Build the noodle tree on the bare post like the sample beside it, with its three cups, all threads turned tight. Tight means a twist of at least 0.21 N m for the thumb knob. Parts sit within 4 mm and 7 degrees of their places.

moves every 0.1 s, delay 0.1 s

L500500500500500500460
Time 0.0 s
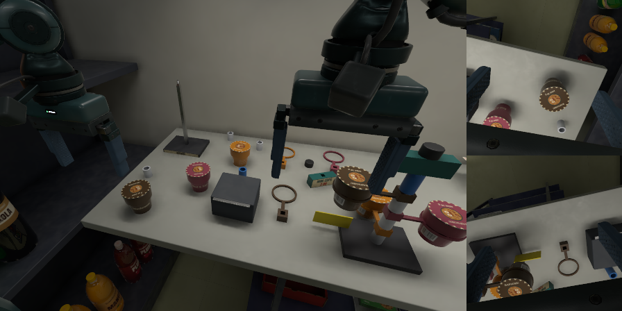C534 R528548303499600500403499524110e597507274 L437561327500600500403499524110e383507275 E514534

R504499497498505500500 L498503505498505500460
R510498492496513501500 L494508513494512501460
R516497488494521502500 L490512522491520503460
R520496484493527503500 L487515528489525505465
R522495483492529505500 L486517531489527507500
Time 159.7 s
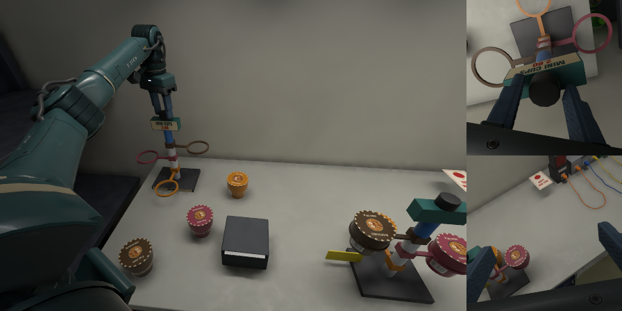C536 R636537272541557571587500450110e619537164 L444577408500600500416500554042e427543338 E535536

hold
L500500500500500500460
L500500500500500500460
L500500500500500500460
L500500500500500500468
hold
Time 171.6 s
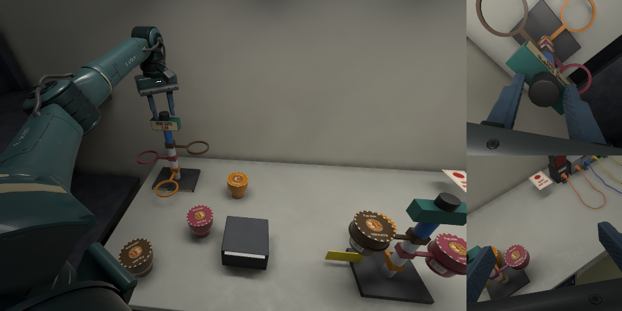C536 R636537272541557571587500450110e618537164 L443578408500600500419500441042e426541337 E535536

L500500500499443499500
L499500500499443500500e498498498
L500500499499443500500
L500500499499443500500
L500500500499443500500
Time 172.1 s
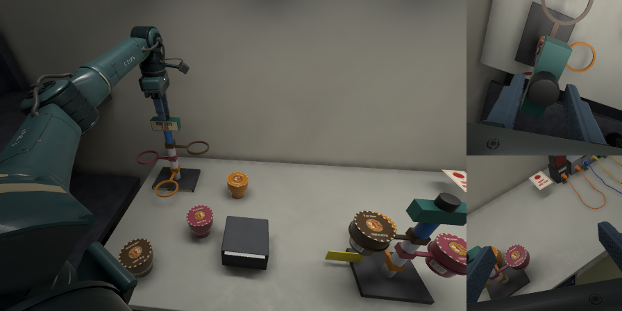C536 R636537272541557571587500450110e618537164 L443578408500600500515500401042e426540337 E535536

L500500500499443500500
L500500500499443500500
L500500500500443500500
L500500500500444500500
L500500499499442499500
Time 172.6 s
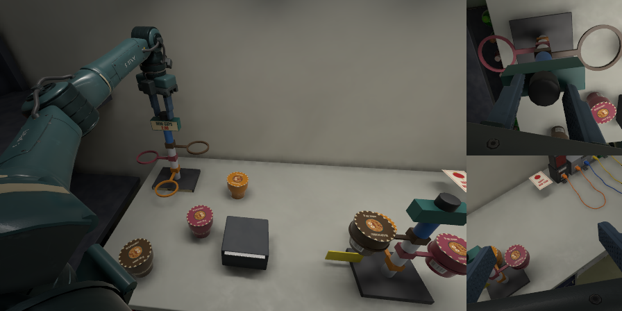C536 R636537272541557571587500450110e618537164 L443578408500600501594501467042e426541337 E535536

L500500499499443499500
L500500500499443500500
L501500500499442500500
L501500500499442500500
L500500500499443499500
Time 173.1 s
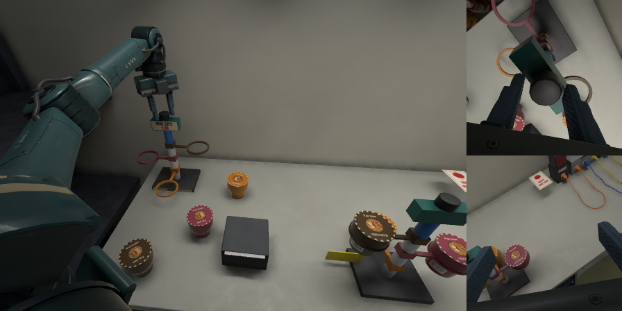C536 R636537272541557571587500450110e618537164 L444578408500600500572500569042e426542337 E535536

L500500501499443499500
L500500500499442500500
L501500500499443500500
L500500500499447500500
L500500500499467500500
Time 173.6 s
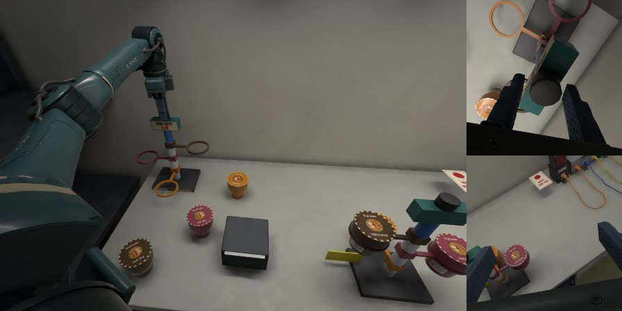C536 R636537272541557571587500450110e618537164 L444578408500600500473500596042e427543337 E535536

L499500500500488500500
hold
L500500500
L500500500500500500460
L500500500500500500460
L500500500500500500460
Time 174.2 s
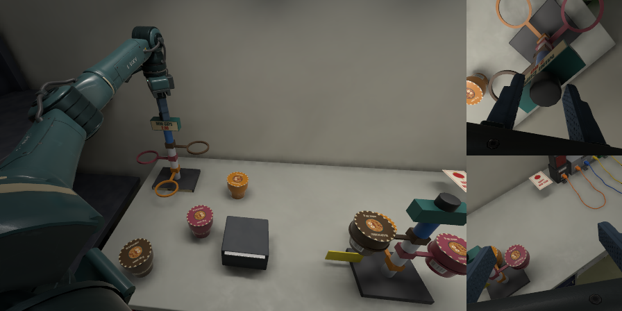C536 R636537272541557571587500450110e618537164 L444578408500600500455500589042e427543337 E535536

L500500500500500500466
hold
hold
L501500499500504500500
L501500499500525500500
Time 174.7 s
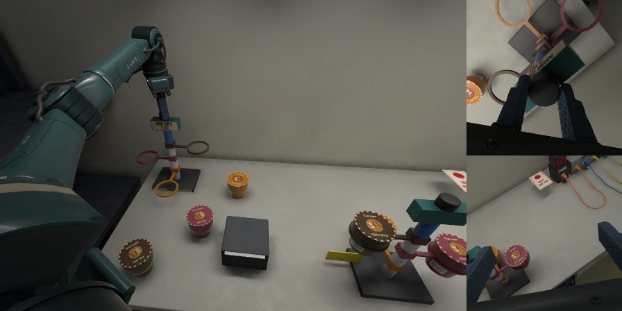C536 R636537272541557571587500450110e619537164 L444578408499600500455499589031e427543337 E535536

L500500499500547500500
L500500499501556500500
L500500499501557500500
L500500499501559501500
L500500499502558501500
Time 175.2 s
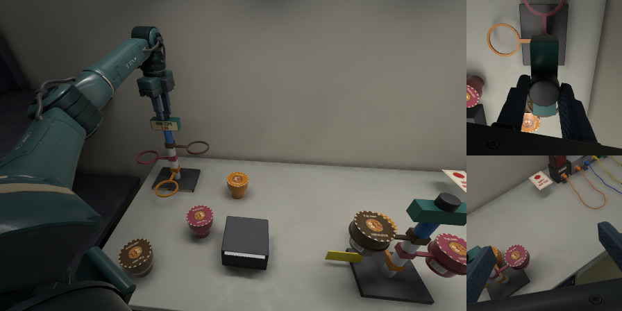C536 R636537272541557571587500450110e618537164 L444578408500600500541500591031e427542337 E535536

L500500499502559500500
L500500499501559500500
L500500499501558500500
L500500499501558500500
L500500499501559500500
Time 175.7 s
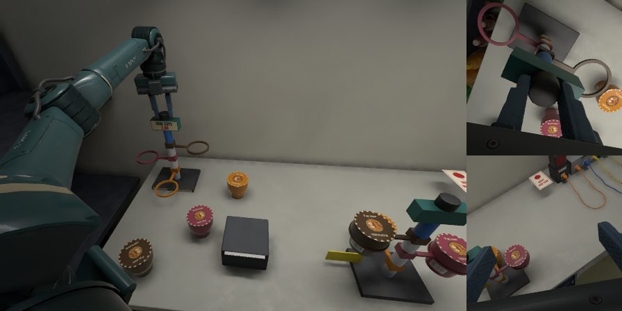C536 R636537272541557571587500450110e618537164 L443578408499600501600501506031e426542337 E535536

L500500499501559500500
L500500499501558500500
L500500499501558500500
L500500499501559501500
L500500500501558501500
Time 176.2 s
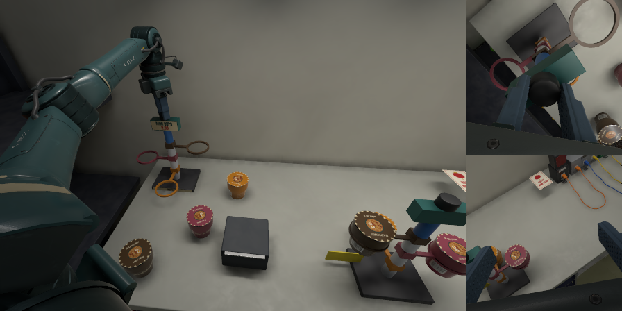C536 R636537272541557571587500450110e618537164 L443579408501600501550500413031e426542337 E535536

L500500500501557501500
L500500500501558501500
L500500500501558500500
L501500500502557500500
L501500500502557500500
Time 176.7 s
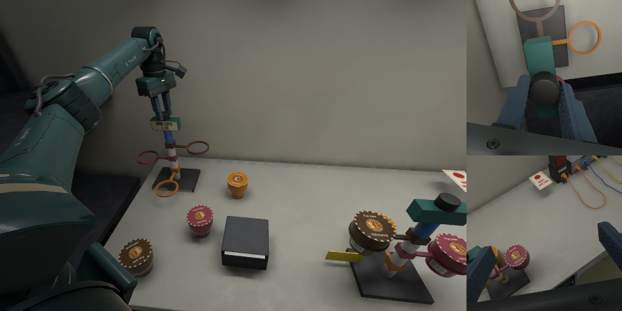C536 R636537272541557571587500450110e618537164 L443579408500600499446499416031e427541337 E535536

L501500500502557500500
L501500499501557500500
L501500499501554499500
L501500499501533499500
L501500499500512499500
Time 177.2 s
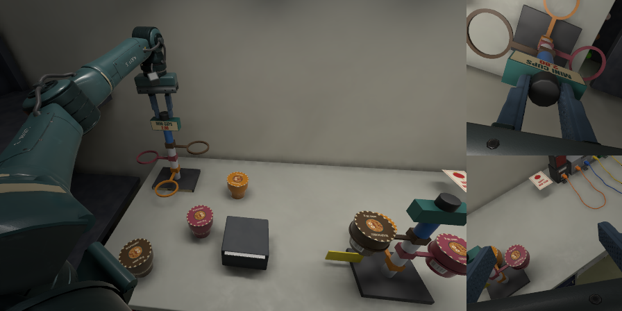C536 R636537272541557571587500450110e619537164 L443579408499600500400499502031e426540337 E535536

hold
hold
L501500499500499499511
hold
hold
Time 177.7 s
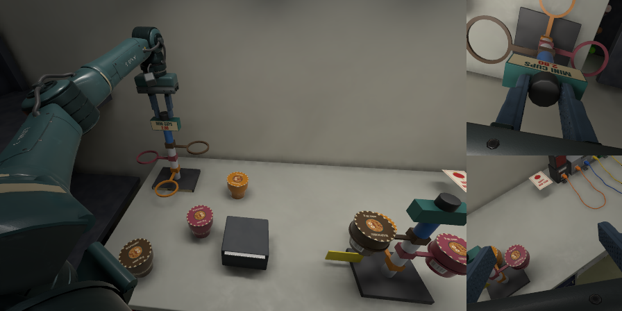C536 R636537272541557571587500450110e618537164 L444579408500600500400500506037e426540337 E535536

L500500500500500500500
L500501501500496500500
L500500500499476500500
L500500500499454500500
L500500500499445500500
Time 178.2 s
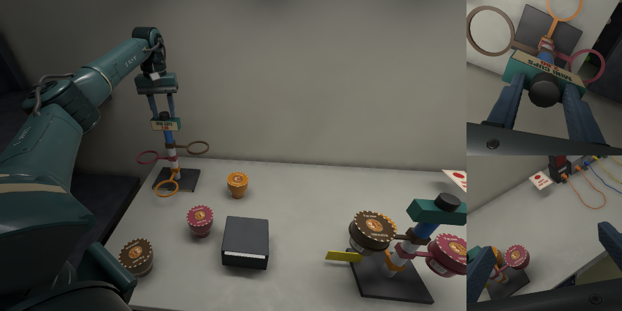C536 R636537272541557571587500450110e618537164 L444579408500600499402500481042e426541337 E535536

L500500500499443499500
L500500500500443499500
L499500500499443500500e498498498
L499500500499443500500
L500499500499442500500
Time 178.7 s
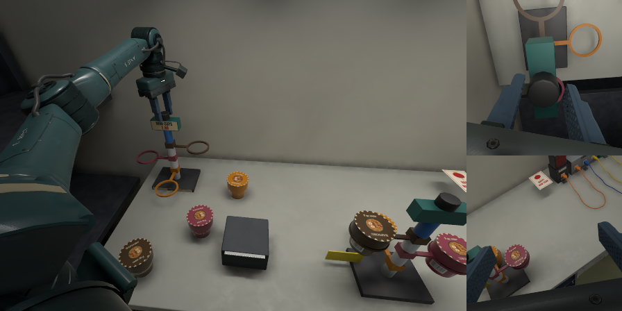C536 R636537272541557571587500450110e619537164 L443579408500600500471500404042e426540337 E535536

L500500500499443500500
L500500500499443499500
L500500499499443499500
L500500499499443500500
L500500500499443500500
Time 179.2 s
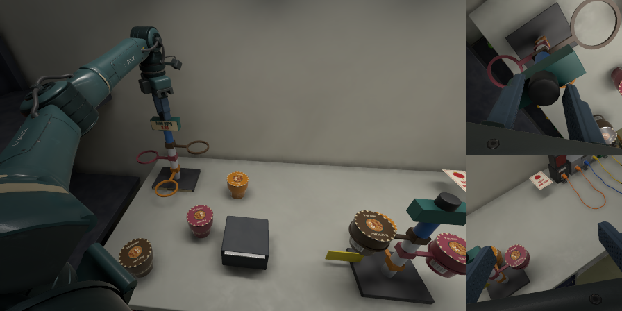C536 R636537272541557571587500450110e619537164 L443578408501600500571500430042e425541337 E535536

L500500500499442500500
L500500500499443500500
L501500500499442500500
L501501500499442500500
L500500500499443500500
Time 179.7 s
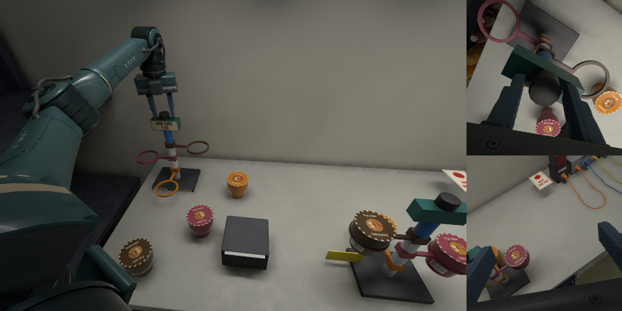C536 R636537272541557571587500450110e619537164 L444578408500600500595500531042e426542337 E535536

L500500500499442500500
L500500500499443500500
L500500500499443499500
L500500500499443499500
L500500500499443500500
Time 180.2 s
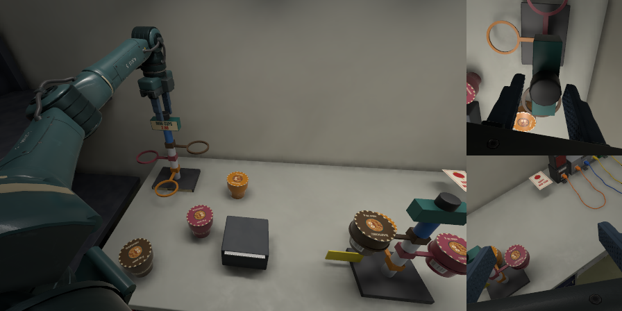C536 R636537272541557571587500450110e618537164 L444578408500600500515500599042e426542337 E535536

L500500500499447500500
L500500500500468500500
L500500500500489500500
hold
hold
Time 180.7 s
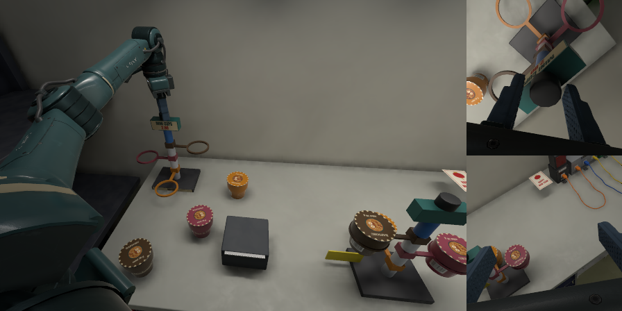C536 R636537272541557571587500450110e619537164 L444579408500600500455500589042e427543337 E535536

L500500500500500500460
L500500500500500500460
L500500500500500500463
hold
L500500499500504500500
L500500499500524500500
